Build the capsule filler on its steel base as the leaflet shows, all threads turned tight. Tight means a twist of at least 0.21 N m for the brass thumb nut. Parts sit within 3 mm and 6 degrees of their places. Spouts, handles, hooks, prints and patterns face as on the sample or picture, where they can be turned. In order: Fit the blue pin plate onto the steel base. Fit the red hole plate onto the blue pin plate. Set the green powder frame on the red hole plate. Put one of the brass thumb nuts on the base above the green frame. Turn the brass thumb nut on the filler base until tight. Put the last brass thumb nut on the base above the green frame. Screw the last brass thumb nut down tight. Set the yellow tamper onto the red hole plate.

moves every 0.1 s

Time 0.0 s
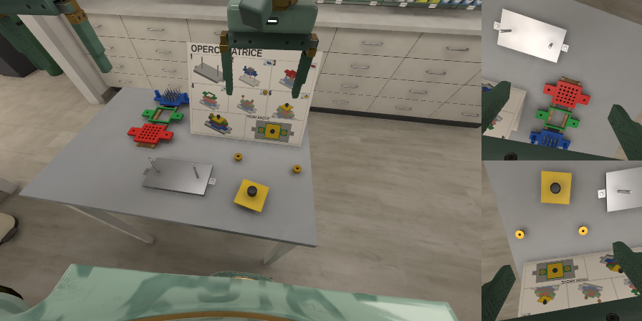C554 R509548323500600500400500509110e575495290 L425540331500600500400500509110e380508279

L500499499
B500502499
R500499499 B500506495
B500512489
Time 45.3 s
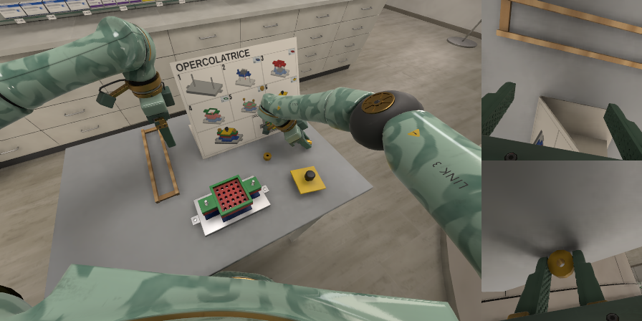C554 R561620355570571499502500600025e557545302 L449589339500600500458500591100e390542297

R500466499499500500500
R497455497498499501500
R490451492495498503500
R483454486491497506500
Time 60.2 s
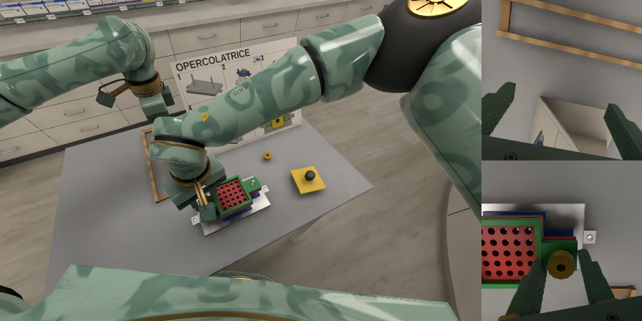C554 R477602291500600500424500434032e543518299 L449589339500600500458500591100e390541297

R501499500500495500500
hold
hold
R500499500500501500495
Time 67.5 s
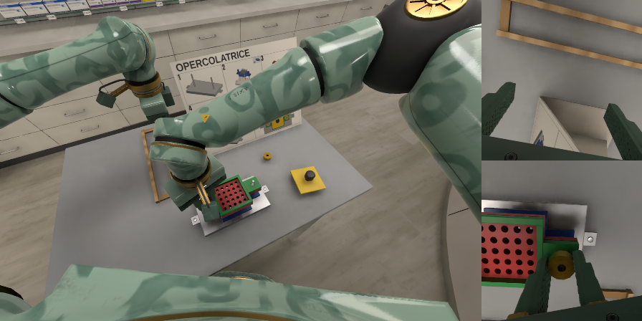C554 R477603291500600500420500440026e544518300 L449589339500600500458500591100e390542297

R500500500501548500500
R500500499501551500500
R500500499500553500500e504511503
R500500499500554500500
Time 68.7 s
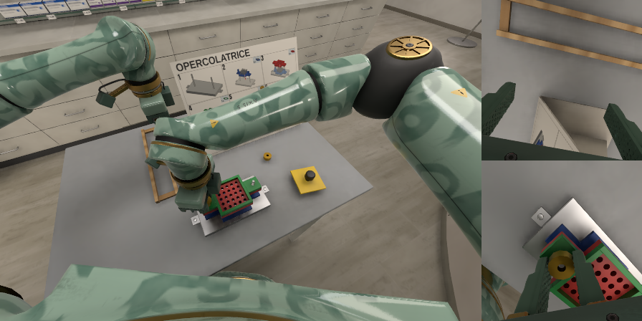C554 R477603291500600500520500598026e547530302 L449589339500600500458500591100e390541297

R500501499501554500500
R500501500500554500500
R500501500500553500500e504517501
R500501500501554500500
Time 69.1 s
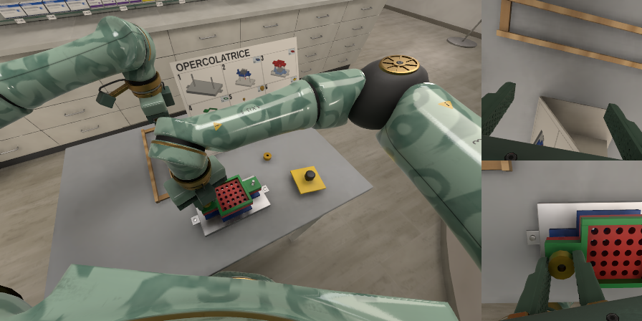C554 R477603291500600500585500553026e548535302 L449589339500600500458500591100e390541297

R500501500501554500500
R500501499500554500500
R501501499500554500500
R501501499500554499500
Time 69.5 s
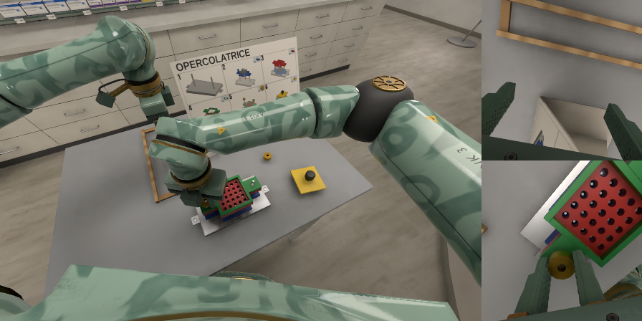C554 R477602291500600500599500483026e549542302 L449589339500600500458500591100e390541297

R501501499500554499500e500519497
R501501499500553499500
R501501499500553499500
R501502499500552499500
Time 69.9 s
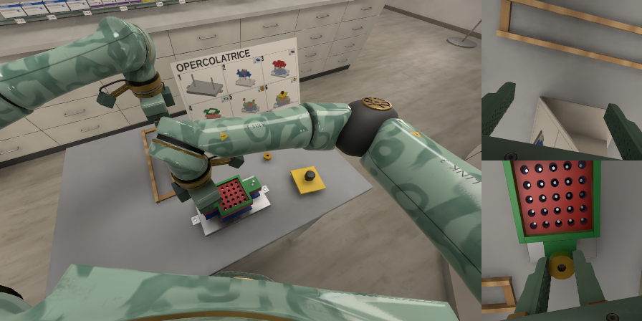C554 R477603291500600500555500417026e550550301 L449589339500600500458500591100e390542297

R501502499500542500500
R501502499500528500511
R501502499500515500500
R501501499500502500500
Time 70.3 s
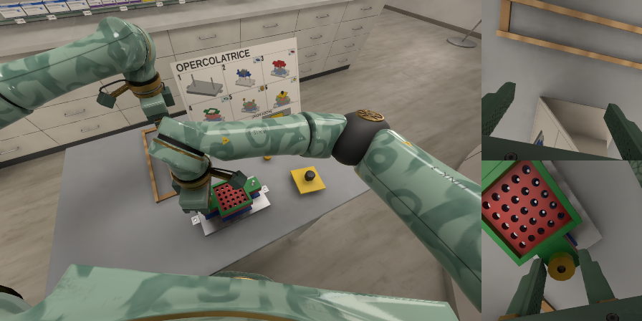C554 R477603291500600500501500400037e550554300 L449589339500600500458500591100e390542297

R500499499500482500500
R500499499500464500500
R500500499500453500500
R500499500499448500500e500486503
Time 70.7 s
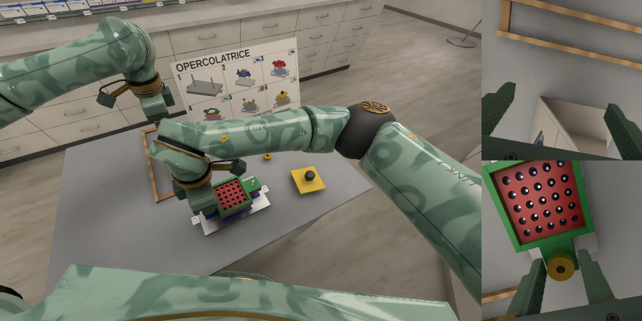C554 R477603291500600500546500411037e550549301 L449589339500600500458500591100e390542297

R500499500499446500500
R500499500500445500500
R500499499500446501500
R500499499499446500500
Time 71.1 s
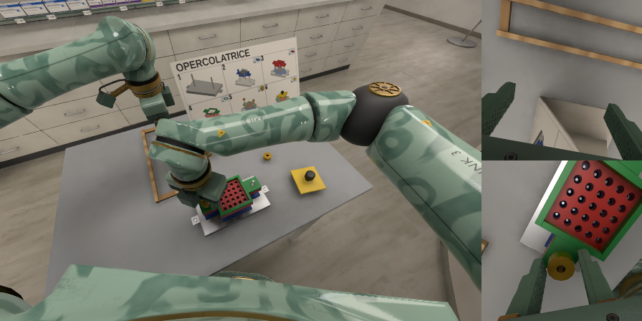C554 R477603291500600500597500474037e549542302 L449589339500600500458500591100e390542297

R500499500499446500500
R500499500499446501500
R500500500500446501500
R500499500500446500500
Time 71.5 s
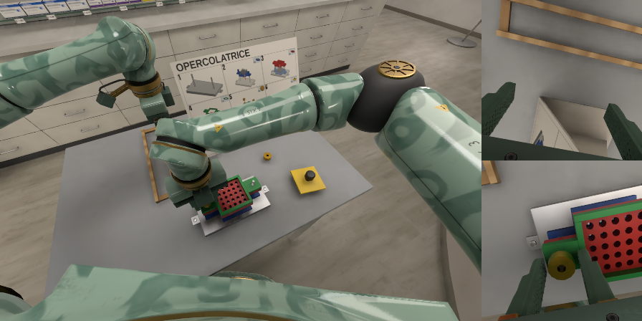C554 R477603291500600500589500545037e548535302 L449589339500600500458500591100e390542297

R500499499500446500500
R500499500499447500500
R500500500499446500500e498491499
R500500500500446500500
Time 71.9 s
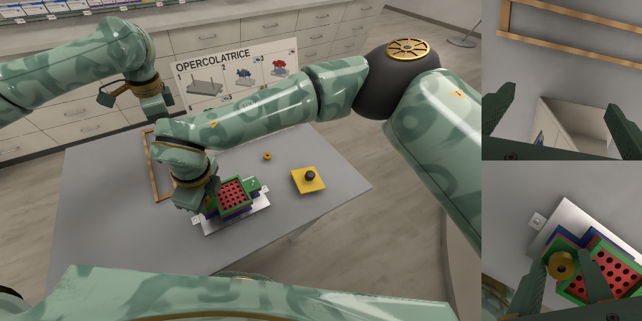C554 R477603291500600500517500599037e547529302 L449589339500600500458500591100e390542297

R500499499500446500500
R500499499499446500500
R500499500499446500500
R500499500499446500500
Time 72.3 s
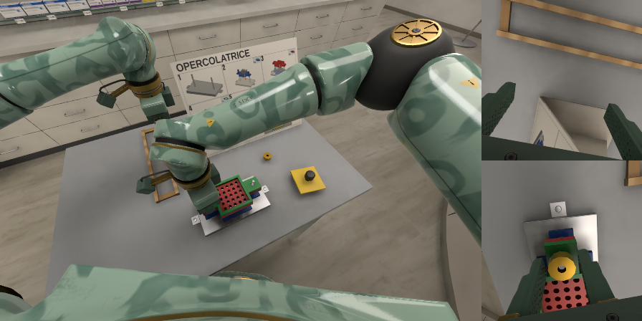C554 R477603291500600500439500580037e545524301 L449589339500600500458500591100e390542297

R500500499499446500500
R500500500500446501500
R500499500500446500500
R501499500500446500500
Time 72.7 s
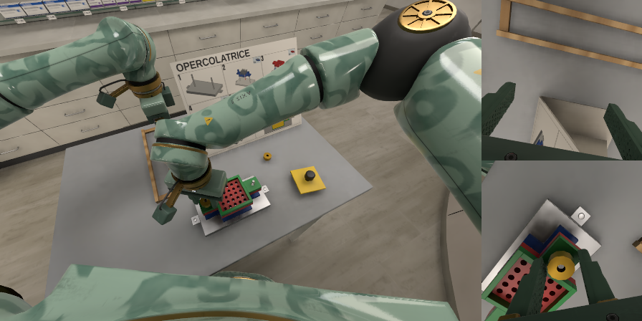C554 R477603291500600500400500509037e544520300 L449589339500600500458500591100e390542297

R500499499499446500500
R500499499499448500500
R500500500500458500500
R500500500500471500477
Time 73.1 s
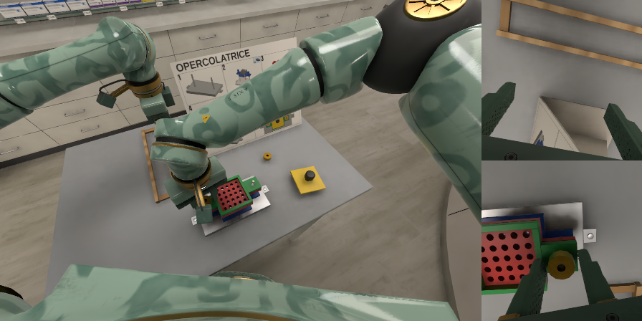C554 R477603291500600500421500439037e543518299 L449589339500600500458500591100e390542297

R500499500500485500500
R500499499500495500500
R500500499
hold
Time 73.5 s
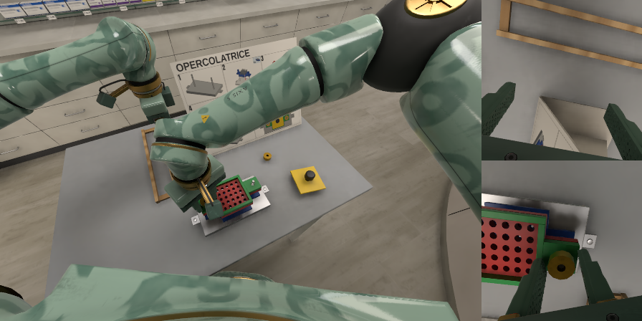C554 R477603291500600500430500428026e543517299 L449589339500600500458500591100e390542297

hold
hold
hold
R500500500500518500500e503506502
R500500500500538500500
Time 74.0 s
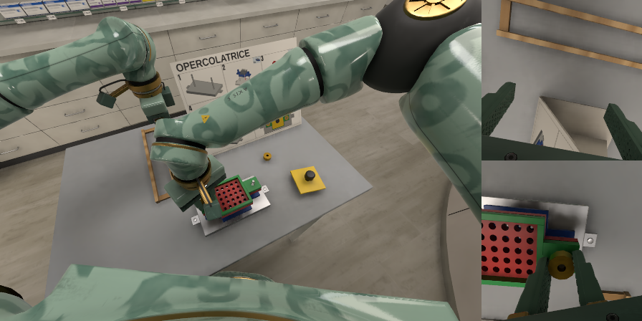C554 R477603291500600500423500436025e544518300 L449589339500600500458500591100e390542297

R500500499501548500500
R500500499501551500500
R500500499500552500500
R500500499500553500500
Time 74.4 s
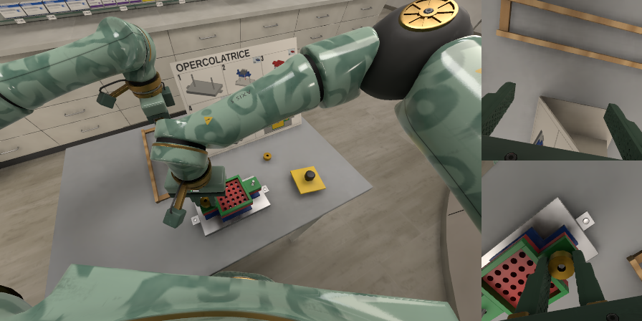C554 R477603291500600500400500507025e545521300 L449589339500600500458500591100e390542297

R500500499500553500500
R500500499500553500500
R500500499501554500500e502511502
R500500499501552499500
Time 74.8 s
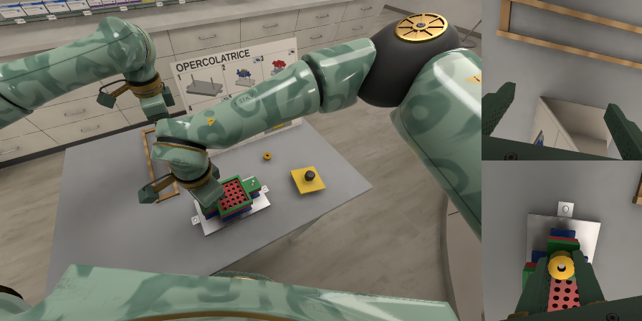C554 R477603291500600500437500577025e546525301 L449589339500600500458500591100e390542297

R500500499500541500500
R500500499500529500500
R500500499500520500500
R500500499500514500500
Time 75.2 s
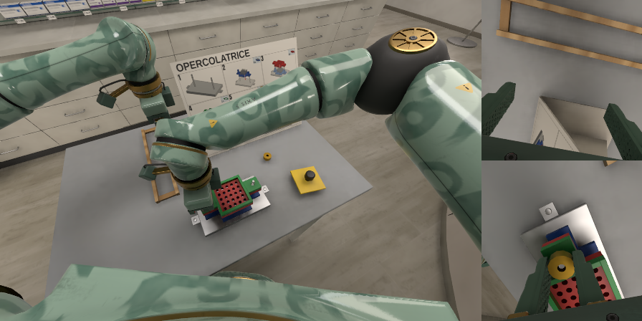C554 R478603291500600500478500598025e547527302 L449589339500600500458500591100e390542297

R500500500500512500500
R500500500500512500500
R500500500500511500500
R500500500500511500500
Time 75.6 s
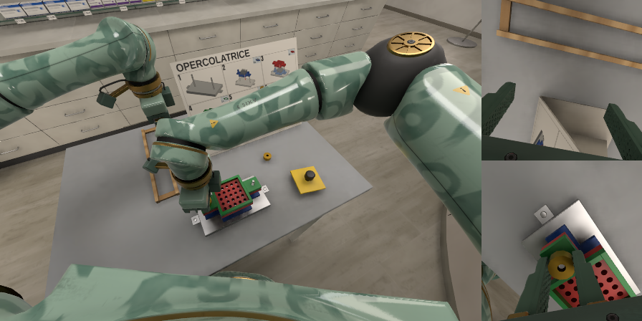C554 R477603291500600500499500600025e547528302 L449589339500600500458500591100e390542297

R500500500500512500500
R500500500500512500500
R500500500500512500500
R500500500501512500500
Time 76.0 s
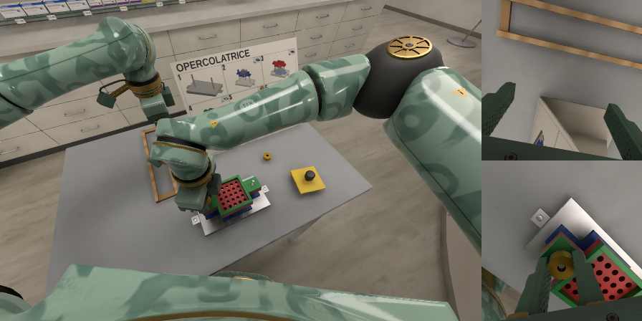C554 R477603291500600500516500599025e547529302 L449589339500600500458500591100e390542297

R500500500501512500500
R500500500500512500500
R500500500500510500500
R500500500500496500500
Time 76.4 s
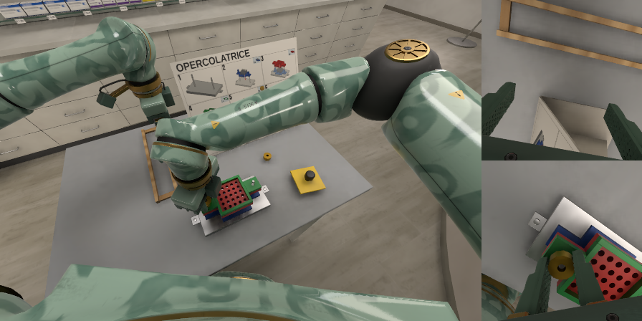C554 R477603291500600500531500595025e547530302 L449589339500600500458500591100e390542297

hold
hold
hold
hold
R500500500500498500514
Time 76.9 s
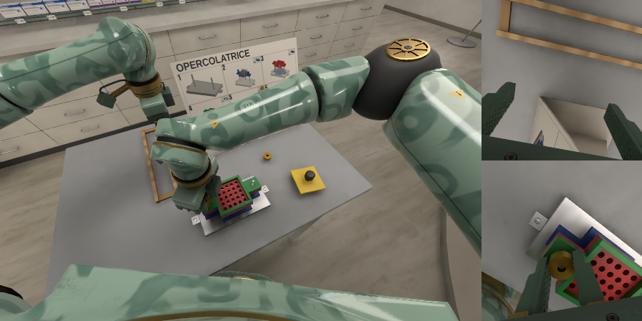C554 R477603291500600500526500597025e547530302 L449589339500600500458500591100e390542297

hold
hold
hold
R500495498500500500500 L504499498
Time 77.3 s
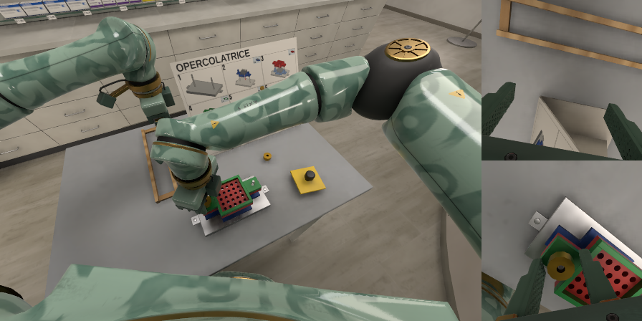C554 R477603291500600500525500597039e547530302 L449589339500600500458500591100e390542297

R500488499 L510499495500499500500
R501477499 L521499491500497500497
R500465499 L533499487500495500500
R502456499 L542501487500494500496
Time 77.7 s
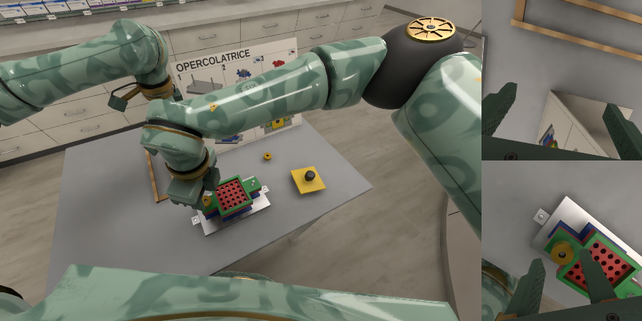C554 R477594291500600500525500597039e548523301 L458589335500600500454500589097e395541300

R504451499 L547505489500494500500
R510451499 L549508493500494500492
R518454499 L550510497500494499500
R527459499 L550512501500494499491e542509516
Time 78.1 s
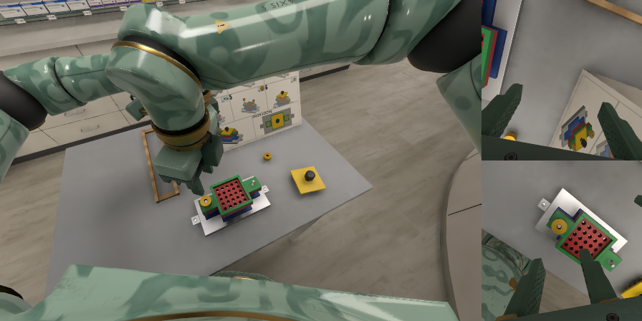C554 R482573291500600500525500597039e554510299 L479592332500600500446500584085e410540309

R536466499 L549514504500494500500e544511513
R542473500500500500500 L547515507501494500491
R546478500 L547516508501494499500
R547482499 L547517508500494499491
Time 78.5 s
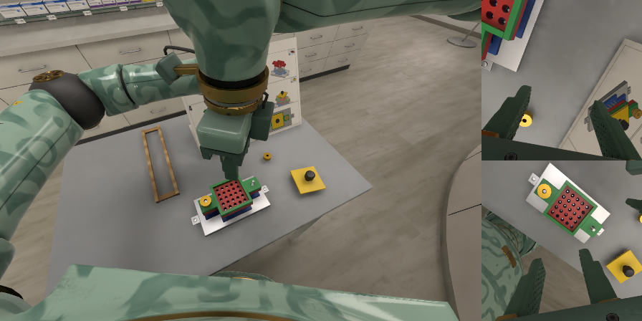C554 R500560291499600501525500597039e573503295 L500599334500600500438500579067e431545313

R547483499 L546517509500494500500
R548482500 L542515508501495500494
R548482500 L536513506501496499500
R547483499 L527510505501496499500
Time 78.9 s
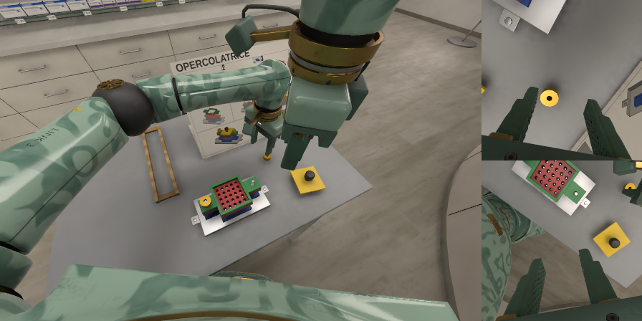C554 R518553291499600501525500597039e593500286 L517605337499600499433500574052e451548312

R547483499 L518506504
R543485500 L510503502500499499500
R537487500
R528490500 L500500500500500500497
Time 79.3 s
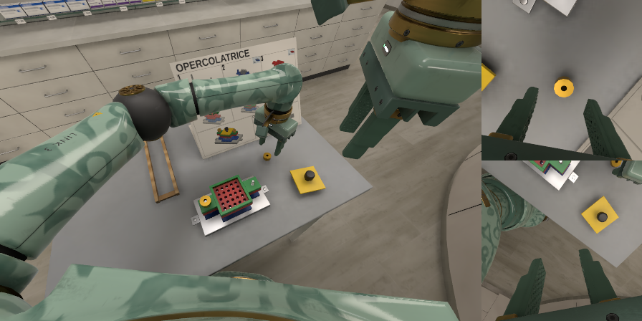C554 R539545291500600501525499597039e609500273 L524608339500600499430500572052e457549311

R518493500500500500500 L499500500
R510496500
R504499500
R501500500
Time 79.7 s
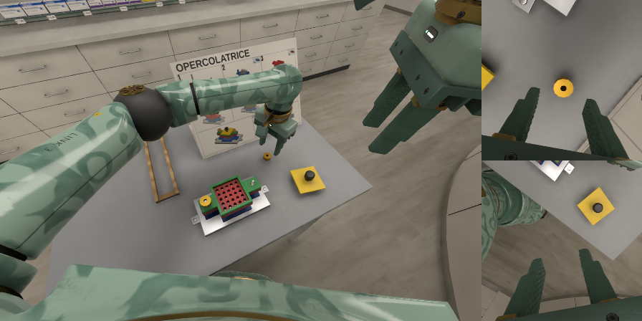C554 R545543291499600501525500597039e613500269 L524608339500600500430500572049e457549311

hold
hold
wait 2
L499505500
L499511501500499500500
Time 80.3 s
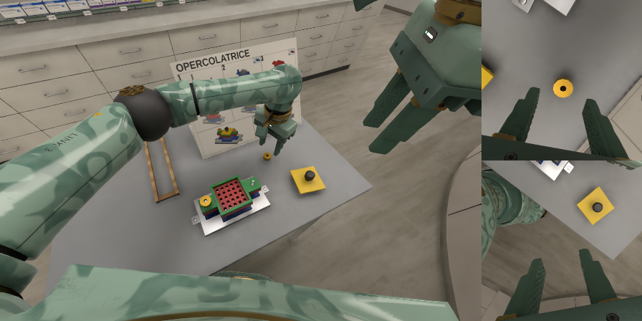C554 R545543291500600501525499597039e613500269 L524608339500600500430500572049e457550311

L500518502
L500522501501499500500
L500521500
L500517500
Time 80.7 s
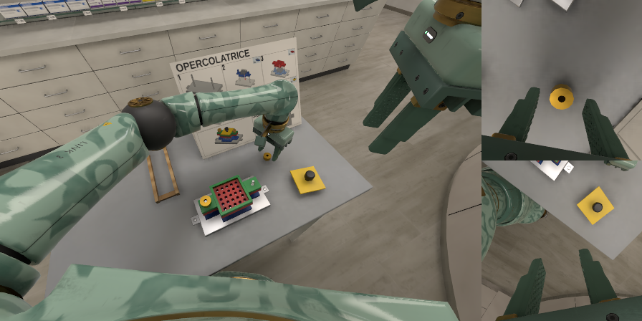C554 R545543291500600501525499597039e613500269 L524617339500600500429500571049e458555309

L500512500
L500508500
L500504499
hold
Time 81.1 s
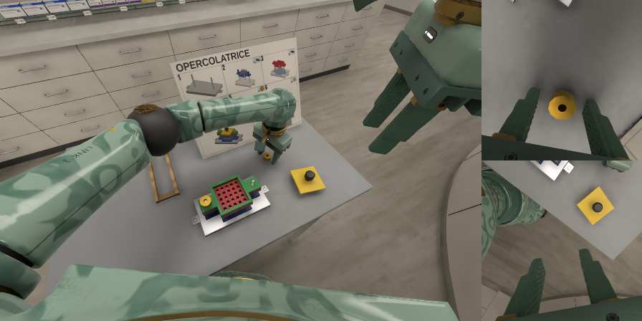C554 R545543291500600501525499597039e613500269 L524622339500600500429500571049e459557309

L499500500
L499500500500500500466
hold
hold
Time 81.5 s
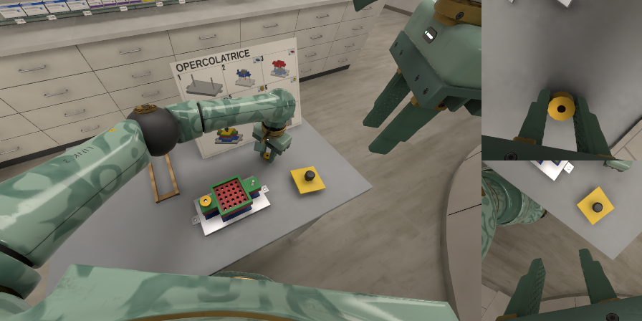C554 R545543291500600501525499597039e613500269 L524622339500600500429500571027e459557309

hold
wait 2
L500492500
L500483500
L500472499
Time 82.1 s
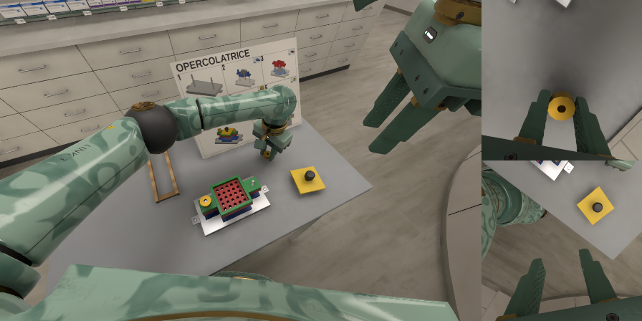C554 R545543291500600501525500597039e613500269 L524620340500600500429500571027e458555309

L500462498
L499456494500499500500
L495455489500497500500
L491459479499495500500
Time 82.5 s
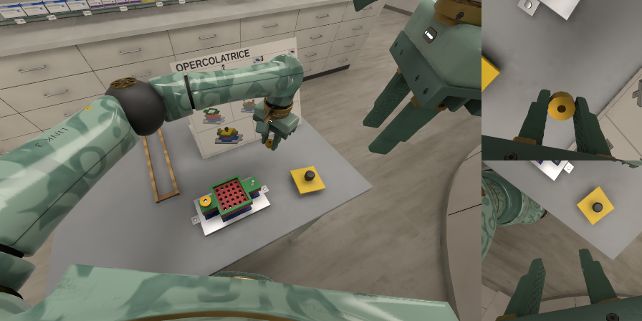C554 R545543291500600501525500597039e613500269 L523601337500600501428500569027e454545312

L487466470499494500500
L484477463499492500500
L482487458499491500500
L481493456499491501500
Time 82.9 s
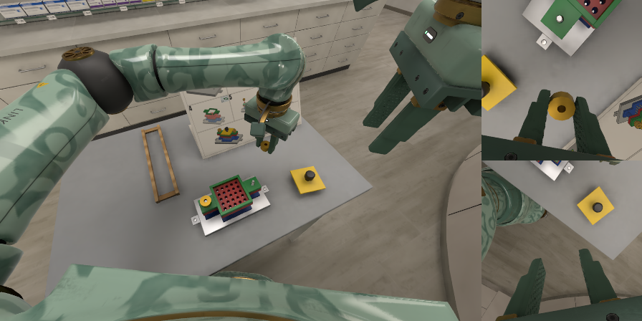C554 R545543291500600501525500597039e613500269 L516590322501600501420500561027e443535314

L482497457499491501500e482490500
L485501463499492500500
L488505471500494500500
L493508483499496500500
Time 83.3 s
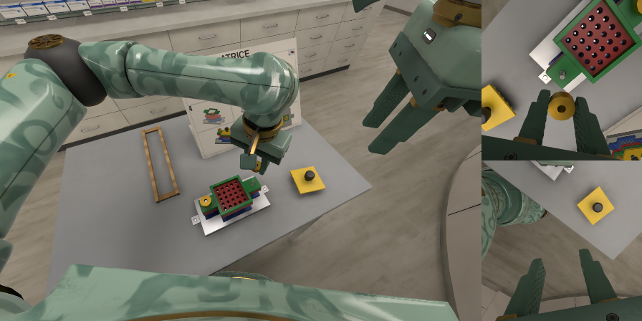C554 R545544291500600501525499597039e614500269 L509590306501600501414500551027e437532314

L497509493
L499506497
hold
L500500499
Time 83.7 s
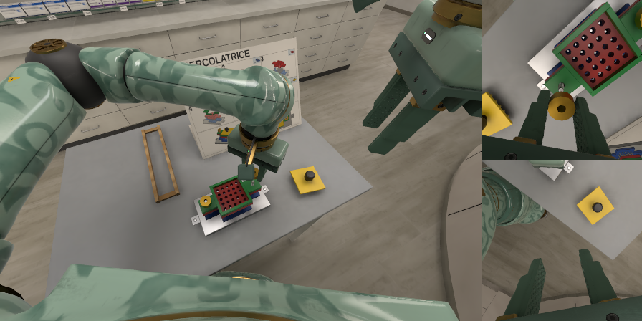C554 R545543291500600501525499597039e613500269 L508593305500600499413501550027e436534314

hold
hold
hold
L500506500500500501500
L501513500
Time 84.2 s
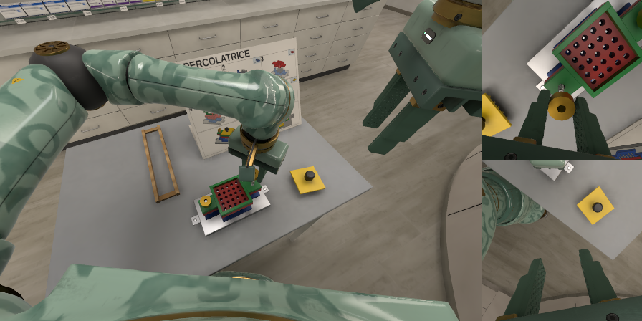C554 R545543291500600501525499597039e613500269 L508595305500600499413500550027e436535315

L501513500500500501500
L500510500
L499507500
L499505500
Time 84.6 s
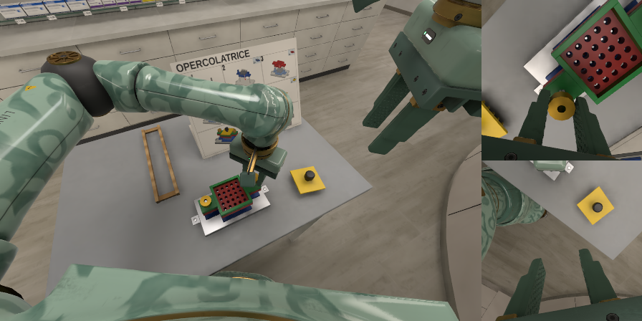C554 R545543291500600501525499597039e613500269 L508599305499600499413499550027e437538314

L500504500
L500503500
hold
hold
hold
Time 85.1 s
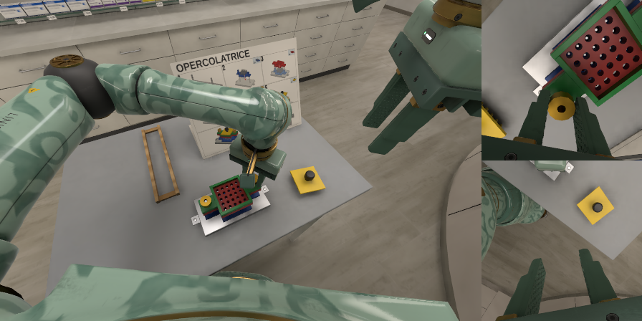C554 R545543291500600501525499597039e613500269 L508601305499600499413499550027e437539314

L500502499
L500505499500500500504
L500506499
L500505500500503500500
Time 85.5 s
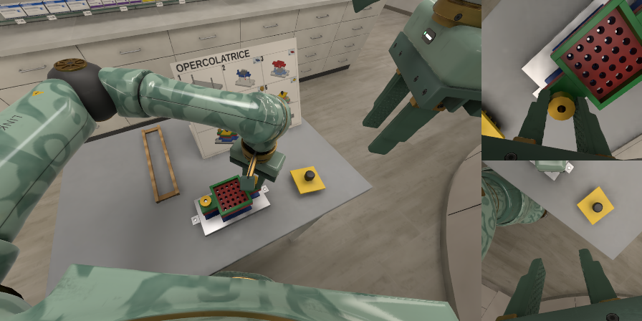C554 R545543291500600501525499597039e613500269 L508603305499600499414500550027e437540314

L500502500500519500500e499513499
L500502500499536500500
L500502500499547500500
L500502500499552500500
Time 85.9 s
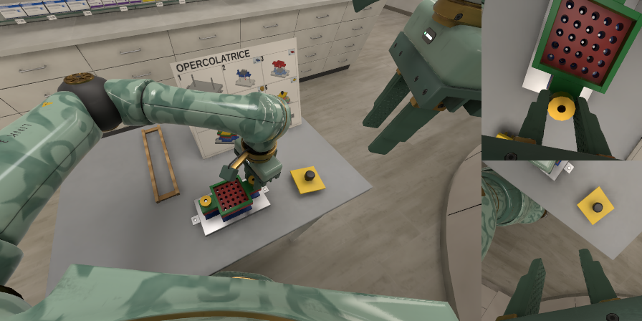C554 R545543291500600501525499597039e614500269 L508603305499600499454500589027e437545314

L500502499499554500500e500520497
L500502499499554499500
L500502499499554499500
L500502499499554500500e501520495
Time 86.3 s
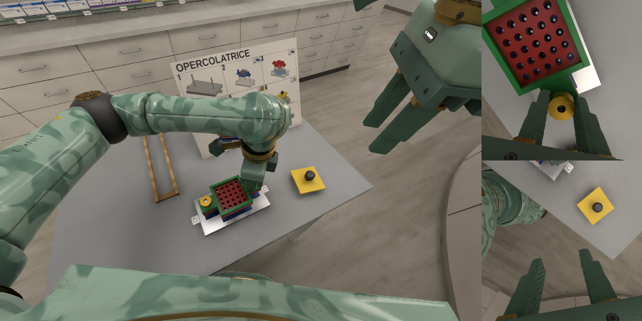C554 R545543291500600501525499597039e613500269 L508603305499600500533501595027e437552312

L500502499499555500500
L500502499498555500500
L500502498498554500500e503521494
L500502498499554500500
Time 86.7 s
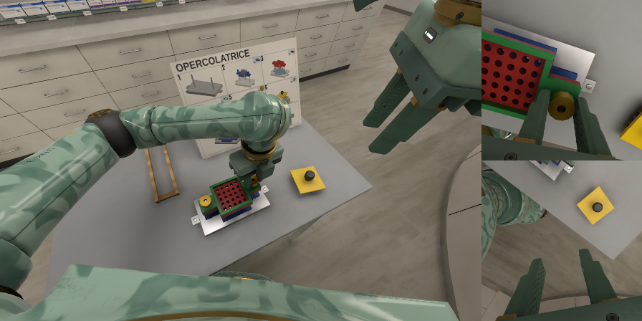C554 R545543291500600501525500597039e613500269 L508602305499600499591501541027e438560310

L500502498499555500500
L500502498499555500500e504520491
L499502498499554500500e503515493
L499502498498554500500e500506498
